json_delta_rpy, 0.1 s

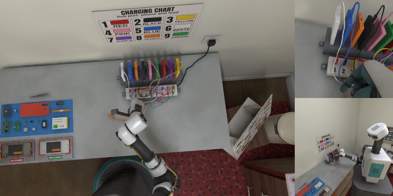R 437 -348 953, 4 33 -94, 68 -70 -22, 10, tips 15 29 124, 16 65 125, 6 43 74, -10 41 66, -21 39 60. Base. Camera 274 -368 2091, 15 -7 -99, -49 -87 -1

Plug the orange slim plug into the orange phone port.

{"base": {"forward": 0.6, "left": 8.5, "turn_left": 1.5}}
